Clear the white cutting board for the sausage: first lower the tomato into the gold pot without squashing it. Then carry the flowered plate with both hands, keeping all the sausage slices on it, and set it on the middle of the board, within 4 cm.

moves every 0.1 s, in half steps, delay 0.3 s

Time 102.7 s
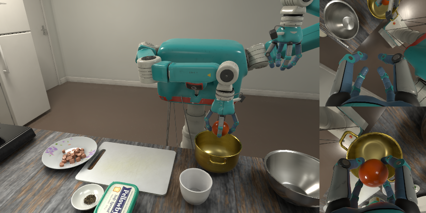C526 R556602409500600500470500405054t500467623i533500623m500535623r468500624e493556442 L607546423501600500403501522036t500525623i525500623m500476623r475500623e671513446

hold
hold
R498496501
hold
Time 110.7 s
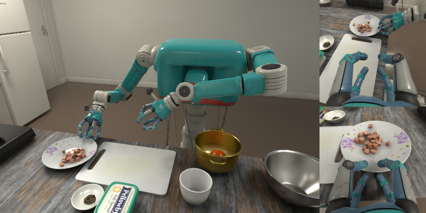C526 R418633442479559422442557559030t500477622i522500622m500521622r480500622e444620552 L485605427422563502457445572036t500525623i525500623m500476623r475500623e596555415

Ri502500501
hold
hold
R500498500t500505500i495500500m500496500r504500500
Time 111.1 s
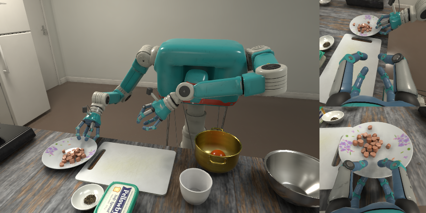C526 R417633440479559422442557559035t500476623i524500623m500524623r476500623e443620550 L485605427422563502457445572036t500525623i525500623m500476623r475500623e596555415

hold
Rt500505500i495500500m500496500r505500500
Rt500505500i495500500m500496500r505500500
Rt500505500i495500500m500496500r505500500
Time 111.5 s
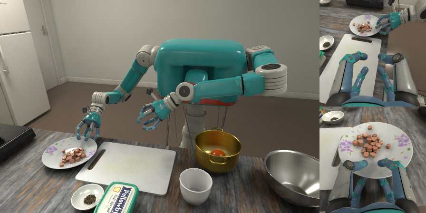C526 R417633440479559422442557559030t500479623i522500623m500522623r478500623e443620550 L485605427422563502457445572036t500525623i525500623m500476623r475500623e596555415

Rt500505500i495500500m500496500r505500500
Rt500505500i494500500m500495500r505500500
Rt500505500i494500500m500495500r505500500
Rt500505500i494500500m500495500r505500500
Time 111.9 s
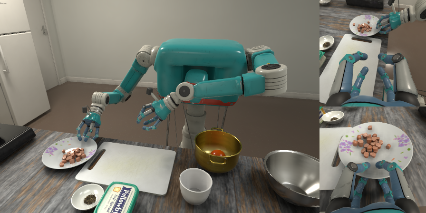C526 R417633440479559422442557559020t500485623i516500623m500518623r483500623e443620550 L485605427422563502457445572036t500525623i525500623m500476623r475500623e596555415

Rt500505500i494500500m500500499r500500499
Rt500505500i494500500m500501500
Rt500506500i494500500
Rt500503500i496500499m500499500r502500500
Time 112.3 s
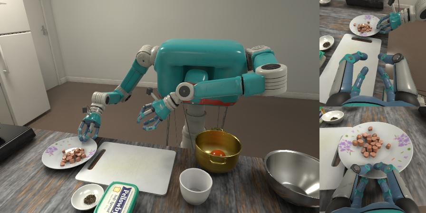C526 R417633440479559422443557559011t500491623i510500624m500515623r486500624e443620550 L485605427422563502457445572036t500525623i525500623m500476623r475500623e596555415

Rt500508495i487500492m500488494r513500495
Rt500512491i482500487m500481490r519500490
Rt500512491i481500486m500481490r519500489
Rt500514490i478500484m500481489r520500487
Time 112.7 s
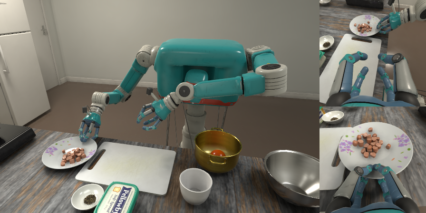C526 R417633440479559422442557559008t500494624i507500624m500515623r486500623e443620550 L485605427422563502457445572036t500525623i525500623m500476623r475500623e596555415

Rt500516488i476500481m500479486r522500485
hold
R501496502500498500500
R501496504t500516489m500480487
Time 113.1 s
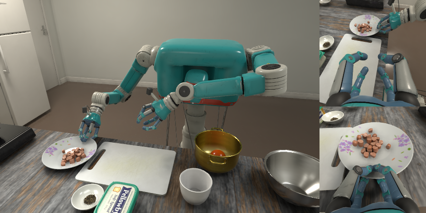C526 R417633440479559422442557558004t500494622i506500623m500511622r489500622e443620550 L485605427422563502457445572036t500525623i525500623m500476623r475500623e596555415

R501494504500500496500
R503492503501500491500
R504492500503500490500
R505492502503498490500
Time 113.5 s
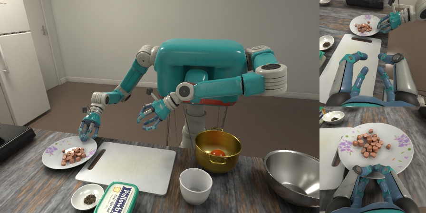C526 R417633440480559422443558558004t500494622i506500623m500511621r490500622e443620550 L485605427422563502457445572036t500525623i525500623m500476623r475500623e596555415

R505490502502498488500t500517488i474500480m500479486r523500484
R505490502503500486500t500519486i471500476m500476483r526500481
R505488502502500484500t500521484i469500473m500474481r529499478
R506490504502498484500t500522483i467500470m500473479r530499476
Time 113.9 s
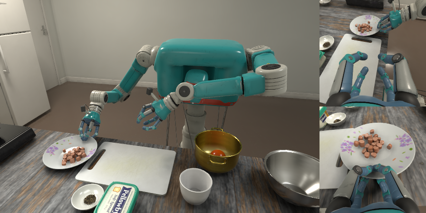C526 R418631440485561422447561558003t500494622i506500623m500511621r489500622e441619549 L485605427422563502457445572036t500525623i525500623m500476623r475500623e596555415

R506490504502498484500
R508490503504498488500m500473480r530499476
R517494504503500490500
R524496506
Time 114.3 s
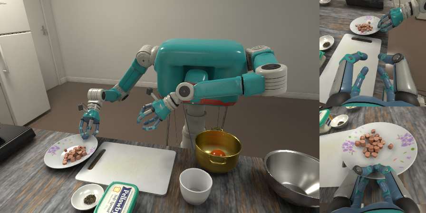C526 R420630440492564423454566559002t500495622i506500623m500511621r490500622e439618548 L485605427422563502457445572036t500525623i525500623m500476623r475500623e596555415

R526498507
R524498508
R522498506
R522498506
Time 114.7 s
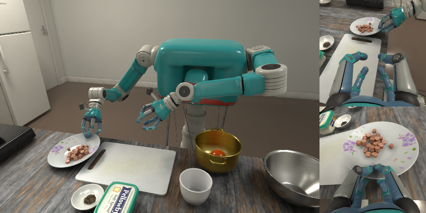C526 R424629441494564424456567560002t500495622i507500623m500510621r489500622e441619549 L485605427422563502457445572036t500525623i525500623m500476623r475500623e596555415

R522498506i467499469m500474481r530499475
R519498505
R517498504e500498504
R512498504
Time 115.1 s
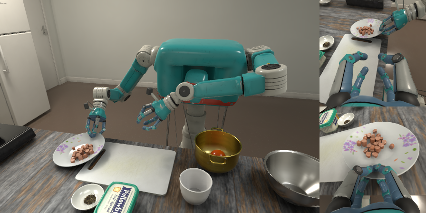C526 R428629442494564424456567560002t500495622i507500623m500510621r489500622e443620550 L485605427422563502457445572036t500525623i525500623m500476623r475500623e596555415

Ri466499468r530499475
hold
R503498501
hold
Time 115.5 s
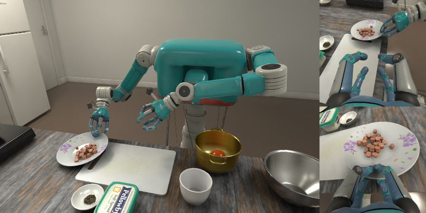C526 R431629443494564424456567560002t500495622i507500623m500510621r489500622e444620551 L485605427422563502457445572036t500525623i525500623m500476623r475500623e596555415

R507498502502498499500 L498498501
R514498503501498502500i466499467m500475482r530499475 L496500500
R519498503501498504500i466499467r530499475 L495504498
R524498506503500507500i466499467r530499475 L493504498
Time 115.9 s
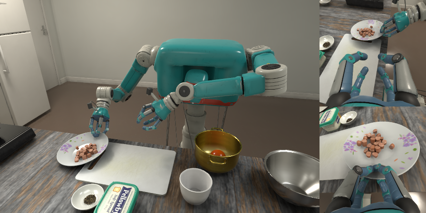C526 R431629443494564424456567560002t500495622i507500623m500510621r489500622e444620551 L485605427422563502457445572036t500525623i525500623m500476623r475500623e596555415

R528498506503500507500t500516488i471499475m501482489r523498483 L493506498
R533498506501498508500t500516489i471499476r523498484 L493506498
R533496506502498510500t500518487i469499472m501478486r525498481e535520495 L493506498
R531498507502496510500t500520485i467499468m501475483r528498477e538522494 L490506497
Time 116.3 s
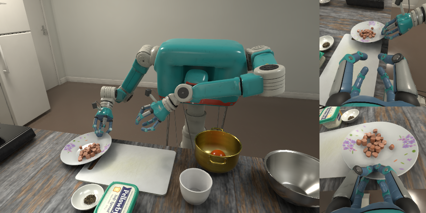C526 R437629444490565424452564561003t500495622i506500623m500511621r490500622e447622551 L483607426422563502457445572036t500525623i525500623m500476623r475500623e594556416

R521498509501490508500t500521483i466499466m501474481r529498475 L490506497
R502500510502480506500t500521484i466499466m501474482r529498476 L490506497
R488500509502474506500t500516489i471499475m501481489r523498484 L490506497
R486502508501470504500t500515491i472499477m501483491r521498486 L490508497
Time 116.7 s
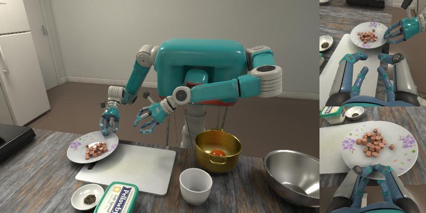C526 R442629446490564424445560558003t500495622i506500623m500511621r490500622e453625552 L481608426422563502458445572036t500525623i525500623m500476623r475500623e592557416

R486500508501470504500t500515490i472499477m501483491r521498485 L492508497
R485498506500472504500i472499477m501483491r522498485 L492508497
R483500505500472504500i472499476m501483490r522498485 L490506497
R484500504500472504500i472499476m501483490r522498485 L490506497
